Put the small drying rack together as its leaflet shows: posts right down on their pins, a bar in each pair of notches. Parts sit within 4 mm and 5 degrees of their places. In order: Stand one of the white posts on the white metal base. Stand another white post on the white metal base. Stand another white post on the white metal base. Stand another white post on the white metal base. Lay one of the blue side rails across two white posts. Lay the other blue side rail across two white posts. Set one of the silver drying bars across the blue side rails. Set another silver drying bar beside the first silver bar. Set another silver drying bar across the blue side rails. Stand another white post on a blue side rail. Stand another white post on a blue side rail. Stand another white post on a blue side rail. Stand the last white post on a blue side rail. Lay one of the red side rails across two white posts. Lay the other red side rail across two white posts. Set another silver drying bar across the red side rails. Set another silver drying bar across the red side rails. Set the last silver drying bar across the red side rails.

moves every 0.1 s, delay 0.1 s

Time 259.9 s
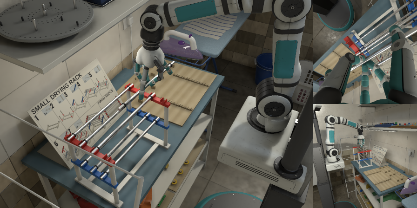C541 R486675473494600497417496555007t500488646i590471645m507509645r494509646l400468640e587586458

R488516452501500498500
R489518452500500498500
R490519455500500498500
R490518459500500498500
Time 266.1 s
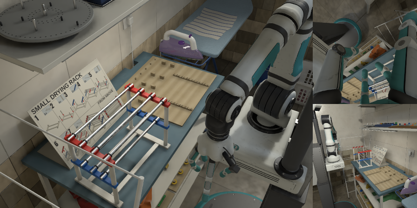C541 R535688391500600500417500555059t500462646i611464631m522530647r478531647l393465635e601586459

hold
hold
R500500501
hold
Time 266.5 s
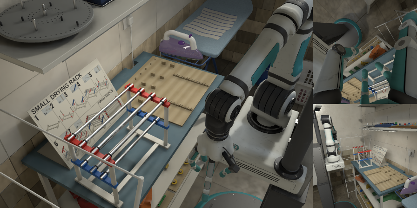C541 R535688391500600500417500555059t500462646i611464631m522530647r478531647l393465635e601586459

hold
R500499501
hold
hold
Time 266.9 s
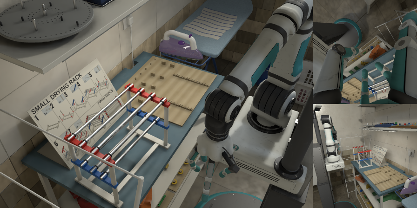C541 R535688391500600500417500555059t500462646i611464631m522530647r478531647l393465635e600586459

done
